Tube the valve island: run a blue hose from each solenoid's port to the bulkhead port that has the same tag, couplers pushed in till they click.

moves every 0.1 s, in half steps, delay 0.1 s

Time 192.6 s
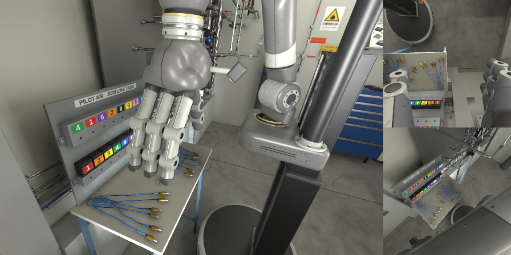C527 R496545323500600500458500409152t500408676i530590678m500590678r470590678e554453400

hold
Ri500503499r500503499
Ri500513494r500513494
Ri500521490r500521490
Ri500528482r500528482
Ri500521485r500521485
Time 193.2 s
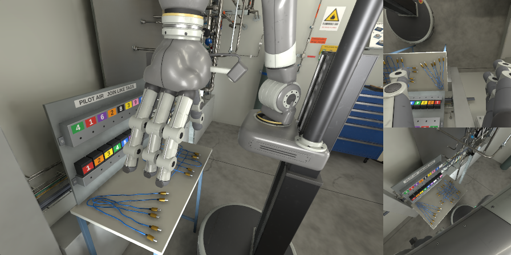C527 R496545323500600500458500409152t500408676i530606671m500590678r470606671e554453400

Ri500512490r500512490
hold
Ri500508494r500508494
Rt500501500i500507494m500499500r500507494
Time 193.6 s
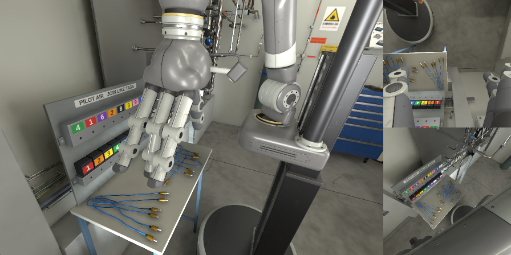C527 R496545323500600500458500409152t500407676i530618663m500590678r470618663e554453400

R497498498502504504500t500509500m500491500
R491494491504508508500t500512500m500488500
R485490484511514513500t500511500m500489500
R478486479516522519500t500509499m500490499
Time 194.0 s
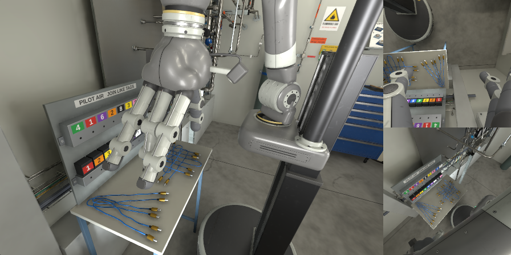C527 R494543321494600504452501412137t500418676i530624657m500579679r470624657e554454397

R472482477520528527500t500508499m500489499
R469480478525530531500t500507500m500489500
R467478481529530531500t500507500m500488500
R466480485532530534500t500507500m500488500
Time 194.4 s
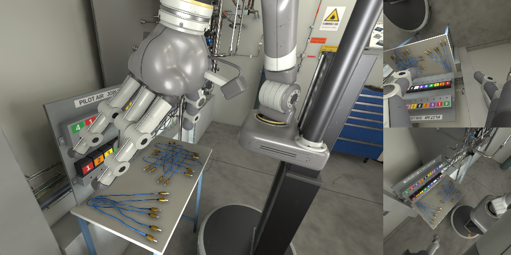C527 R488539317479595522435503424119t500425676i530624657m500568678r470624657e551457389

R469480495535528533500t500507500m500488500
R474478506535528533500t500508500m500488500
R475478517535526533500t500508500m500488500
R478480526538524533500t500509500m500488495
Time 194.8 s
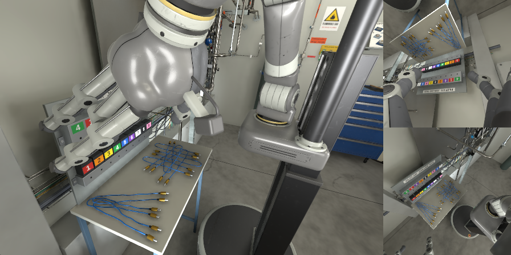C527 R481534318466580550419503441097t500433676i530624657m500553678r470624657e549465372

R483476540541524532500t500509500m500488490
R487472552543522529500t500510499m500487483
R489462566543522526500t500510499m500489486
R491450580545524523500t500510500m500490492
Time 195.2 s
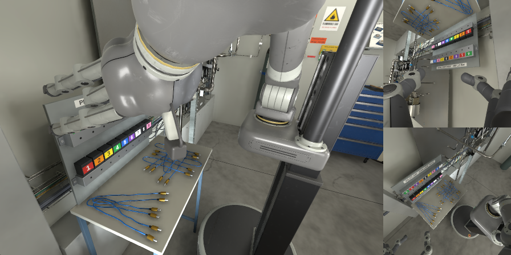C527 R477527330463549579409498459067t500444676i530624657m500535663r470624657e553473358

R494440590543526519500t500511494m500490497
R495434595542524514500t500512489m500489499
R498430598538522508500t500512485m500494499
R500430594534520505500t500513486m500495500
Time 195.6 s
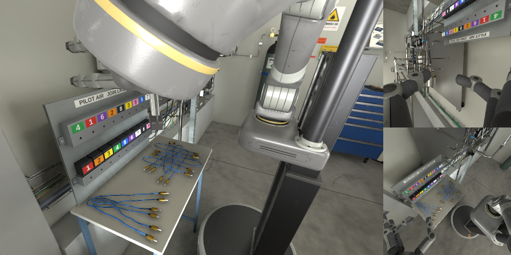C527 R476514347472522594404497472045t500457669i530624657m500525660r470624657e557474355

R503436584528518503500t500510491m500497500
R504446570522514501500t500508496
R503458554516510499500t500506499
R502468541511508498500t500505500
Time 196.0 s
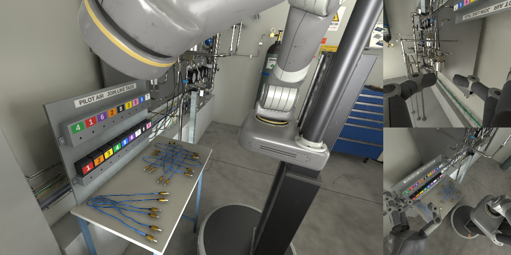C527 R477500364483504598401499483029t500469657i530624657m500521660r470624657e562471356

R501480526508506499500t500507501
Rt500504500m500496499
Rt500508497i500497503m500488494r500497503
Rt500501499i500500499m500498499r500500499
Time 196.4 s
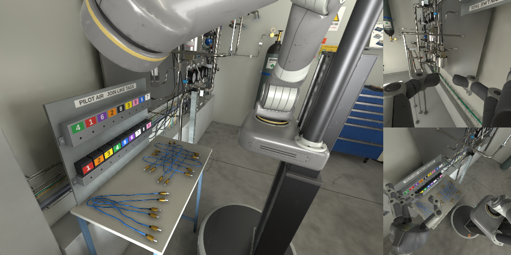C527 R478497368486500599401500486022t500474658i530624657m500519659r470624657e563470357

R500500503t500502501m500504502
R500502503i500502498r500502498
R500510500t500500501m500505502e495506506
R500520500e496518505
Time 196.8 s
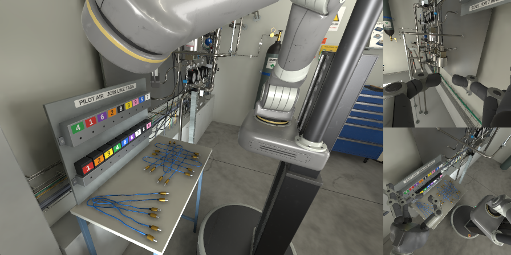C527 R478498368486500599401500486021t500477658i530625656m500521660r470625656e563470357

R499528502e500530503
R502536501e502538501
R500544500e500542500
R500550500e498542499
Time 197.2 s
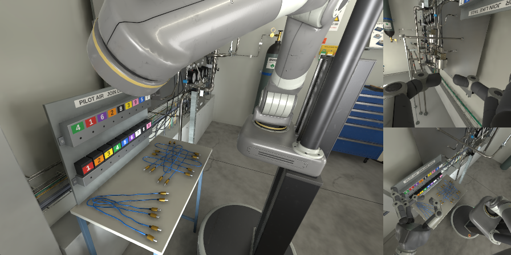C527 R478506369486500599401500486021t500477658i530625657m500521660r470625657e562478357

R500546500e498540499
R502540501e500538500
R500538503e500538503
R499540502e499540502
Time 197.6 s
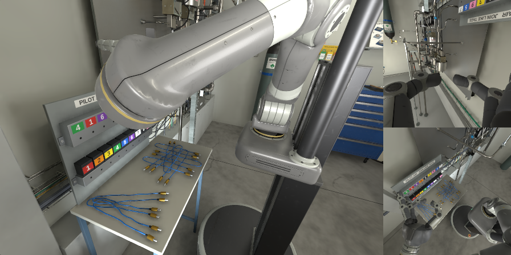C527 R478516369486500599401500486021t500477658i530625657m500521660r470625657e562487357

R500540500e500540500
R500538500e503538500
R502536501e502538501
R502540501e500540500
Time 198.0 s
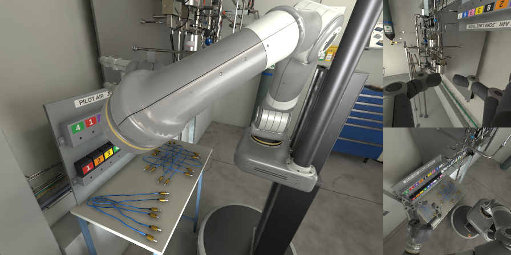C527 R478525369486500599401500486021t500477658i530625657m500521660r470625657e562496357

R500540500e500540500
R500536500e500540500
R500538500e502540501
R500542500e500540500
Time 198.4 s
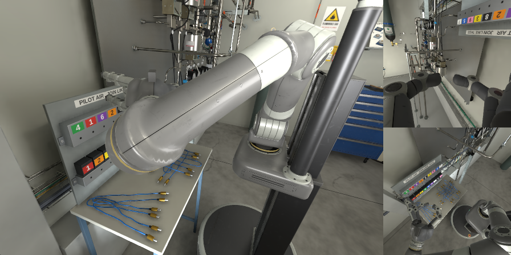C527 R478532369487500599401500487021t500477658i530625657m500521660r470625657e562503357

R500538500e500538500
R499538502e502538501
R500538503e502538501
R502538501e502538501
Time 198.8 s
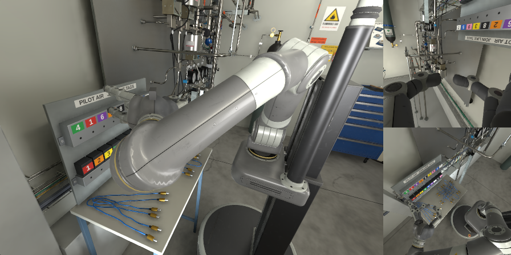C527 R477541369486500599401500486021t500477658i530625657m500521660r470625657e562511357

R500538500e502538501
R500540500e500540500
R500538500e500540500
R500538500e502540501
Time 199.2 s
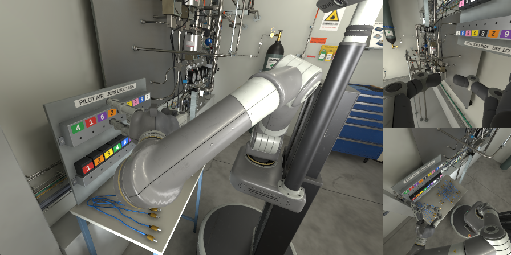C527 R478550369486500599401500486021t500477658i530625657m500521660r470625657e562520357

R500534500e502538501
R500526500e503536502
R502516501e503524502
Re502510501
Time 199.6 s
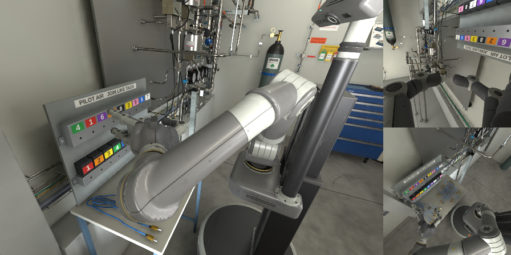C527 R478557369487500599401500487021t500477658i530625657m500521660r470625657e563530357

hold
hold
R503508500492498501500t500497500m500503500
R506516499482496504500t500492500m500508500
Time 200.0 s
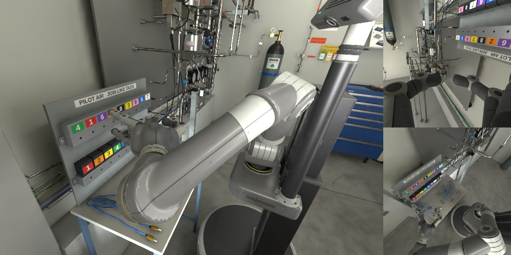C527 R478557368486500599401500486021t500477658i530625657m500521660r470625657e563530358

R508524499471494506500
R510534497462494507500
R511542495455498507500
R513550492448502507500
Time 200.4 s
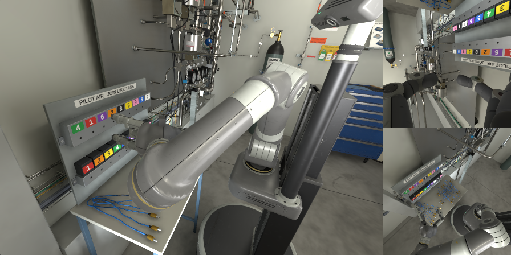C527 R479564368482523596402491483035t500470658i530625657m500529660r470625657e561524366

R512554487446510510500
R510556483447518511500
R504558478453526513500
R501558478458534514500
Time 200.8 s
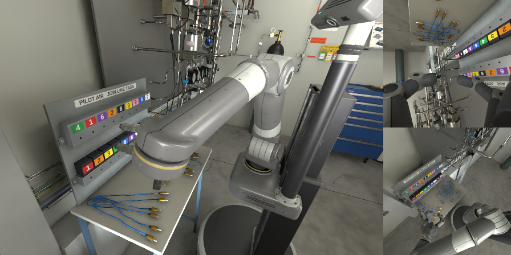C527 R482577364487556582402479499037t500469658i530625657m500529660r470625657e558519378

R498556479465540514500
R497554478471544513500
R496552475475548514500
R495550476477548515500
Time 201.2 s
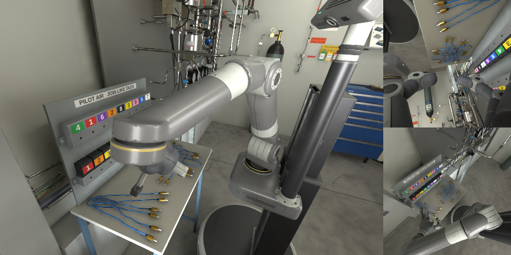C527 R482590358503574567410473535037t500469658i530625657m500529660r470625657e551521379

R494550478481548516500
R493552480483550517500
R490556480483550517500
R489556482485550517500
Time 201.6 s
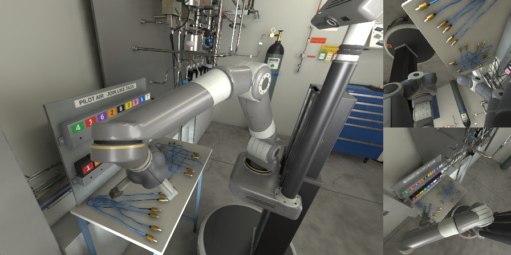C527 R481602353517583553434470569037t500469658i530625657m500529660r470625657e544525379

R487556483487550515500
R485560484487550515500
R481560486488552516500
R479562487488552516500
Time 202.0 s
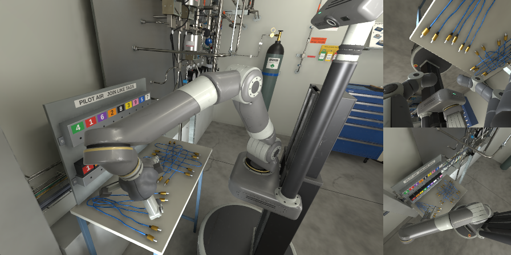C527 R478615349524590536469471591037t500469658i530625657m500529660r470625657e538528380

R477564488488552516500
R475564489489552515500
R478566489491550516500
R480568490494546515500
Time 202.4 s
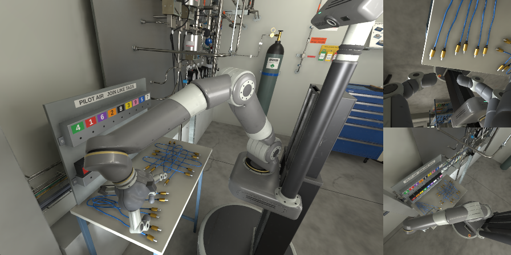C527 R472629345525595520510477597037t500469658i530625657m500529660r470625657e534530381

R484562491495540514500
R489558492496532512500
R495548494499522509500
R499534494499512504500
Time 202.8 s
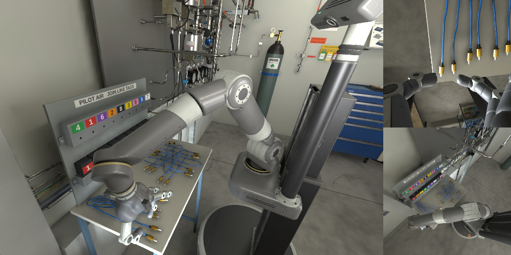C527 R469643343521597510539482590037t500469658i530625657m500529660r470625657e532533380

R500518497
R502506501500500503500
R502500501
hold
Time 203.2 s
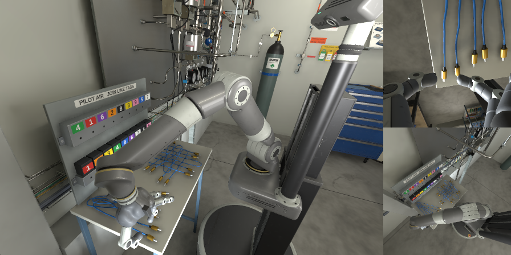C527 R469647342520598510543482589037t500469658i530625657m500529660r470625657e531533379

Rt500506500m500496500
R500508500t500507500m500495500
R500518500t500506500m500495500
R500526500m500495500
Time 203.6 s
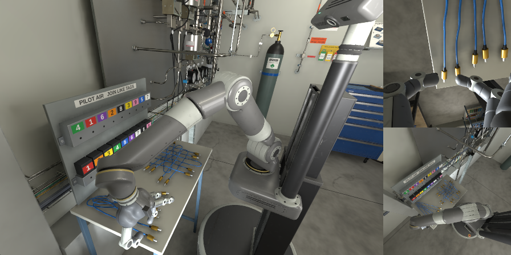C527 R469648342520598510542482589029t500473658i530625657m500526660r470625657e531534379

R500528500498502499500t500502500m500495500
R502528501t500502500m500495500
R500524500t500503500m500495500
R500516500t500503500m500495500
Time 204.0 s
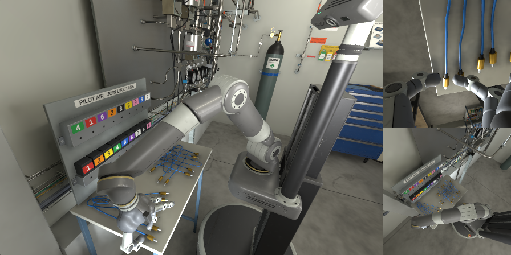C527 R469654342520597509543483589021t500476658i530625657m500520660r470625657e529536378

R500510500t500504500m500495500
R502506501t500504500m500495500
Rt500504500m500495500
Rt500504500m500495500
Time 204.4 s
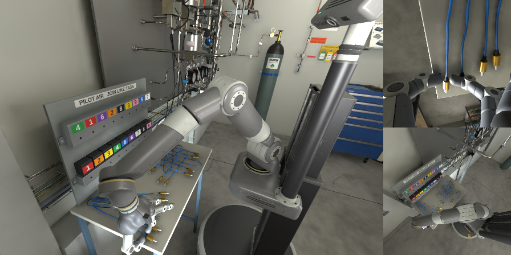C527 R469656342520598509543483589011t500480658i530625657m500514660r470625657e528537378

Rt500504500m500496500
Rt500504500m500496501
Rt500504500m500496501
Rt500501499m500498499
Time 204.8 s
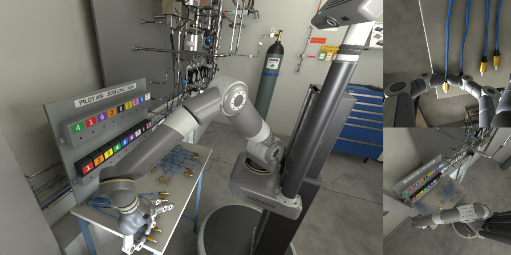C527 R469656342520598509543483589003t500484658i530625657m500510660r470625657e528537378

Rt500504497i500495504m500493496r500495504
R500498500t500507495i500493506m500489492r500493506
R500492500t500507496i500493506m500490494r500493506
R500484500t500506497i500492506m500491495r500492506
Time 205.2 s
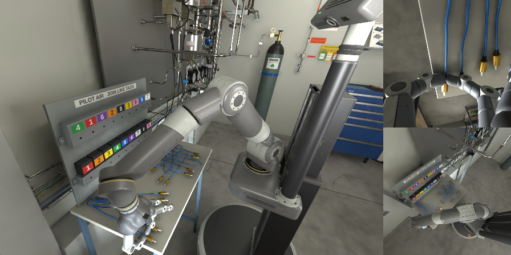C527 R469656342520597509543483589000t500485657i530620661m500507659r470620661e528537378

R502478501t500502499i500492506m500496498r500492506
R502474501i500492506r500492506
R500472500i500492505r500492505
R500480500i500492505r500492505
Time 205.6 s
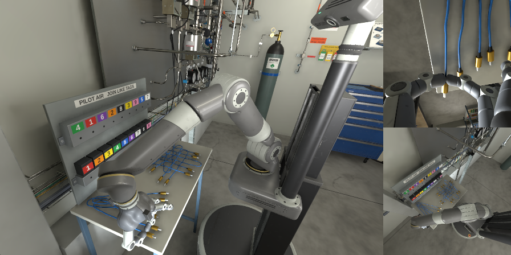C527 R469650342520598509543483589000t500485657i530610668m500507659r470610668e530534379

Ri500492505r500492505
R500500500i500492505r500492505
Ri500492504r500492504
R500500503500498500500
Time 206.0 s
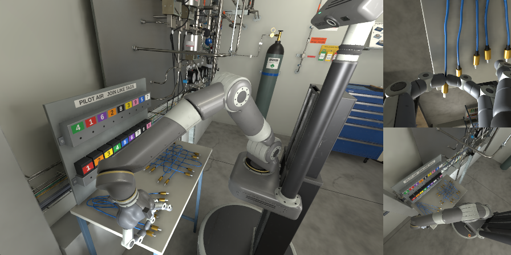C527 R469649342520598509543483589000t500485657i530602673m500507659r470602673e531534379

R505500514502494501500
R510498527500488503500i500496501r500496501
R518498543501476506500
R523498557502466507500
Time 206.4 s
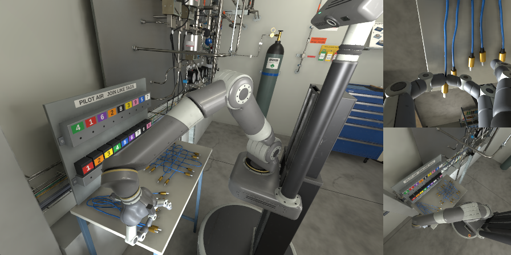C527 R471649348517598512534483593000t500485657i530595676m500507659r470595676e534530381

R525498561502460507500t500503499m500494497
R523498557501456508500t500504498m500493496
R519502549503456510500t500505498m500491495
R517510537503458510500t500506497m500490494
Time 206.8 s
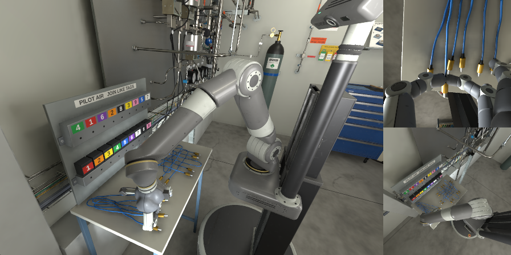C527 R476649359507598516507483598000t500485657i530594676m500507659r470594676e540524386

R511522525502462507500m500489493
R507526515502468504500t500507496m500488492
R504524505502476504500t500508496m500487492
R503520502502484504500
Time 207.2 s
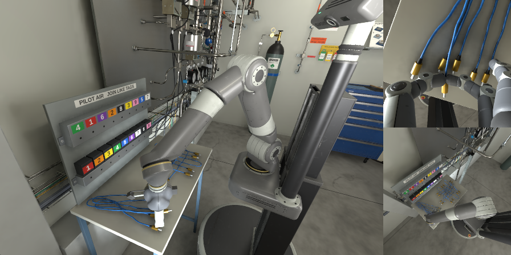C527 R478654364498598518481482596000t500486657i530594676m500507659r470594676e544521389

R502512501500492503500
hold
hold
hold
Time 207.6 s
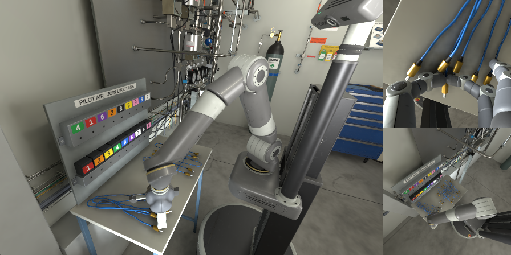C527 R478655364495598520476480595000t500486657i530594676m500507659r470598674e544521388

hold
hold
R500500500500500500500
hold
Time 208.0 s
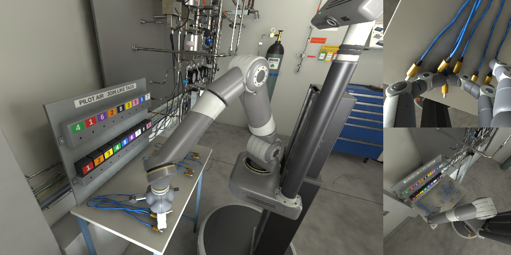C527 R478655364495598520476479595000t500486657i530594676m500507659r470598674e544521388

hold
hold
R500500500500500500500
hold
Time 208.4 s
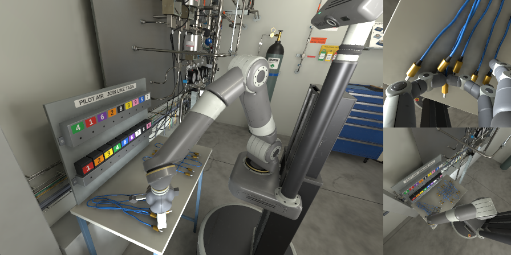C527 R478655364495598521476479595000t500486657i530594676m500507660r470597675e544521388

hold
hold
Rt500508496m500486492
Rt500505497i500504499m500490494r500501500
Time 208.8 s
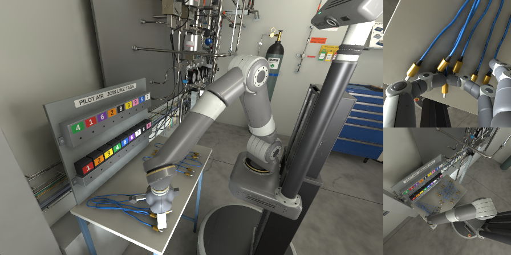C527 R478655364495598521476479595000t500486657i530594676m500507660r470596675e544521388

Rt500496499i500516492m500504498r500513494
Rt500486501i500524486m500518500r500519490
Rt500482502i500521487m500522501r500520487
Rt500481503i500517487m500520502r500516489
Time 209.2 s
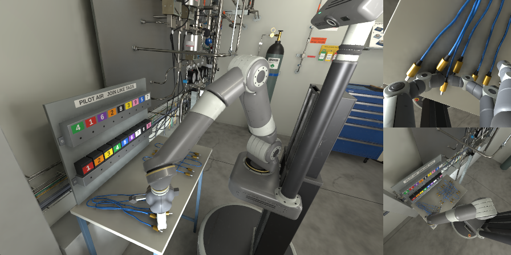C527 R478655364495598521476479595012t500480657i530611667m500515659r470610669e544521388

Rt500485502i500510492m500510501r500512490
Rt500492501
Rt500494501
Rt500497501
